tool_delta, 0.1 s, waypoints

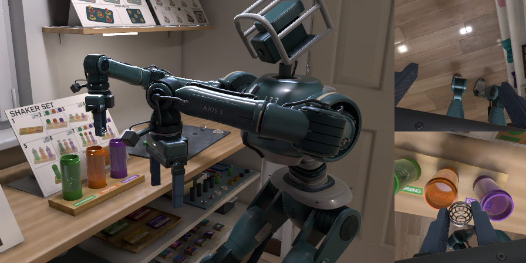R -303 354 1213, 1 100 1, 12 -1 99, 30. L -62 359 777, 0 100 0, -45 0 89, 110. Base. Camera 558, 0 28 96, 100 -1 0

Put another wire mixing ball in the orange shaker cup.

R512473520501501499470 L500500500 B500500500
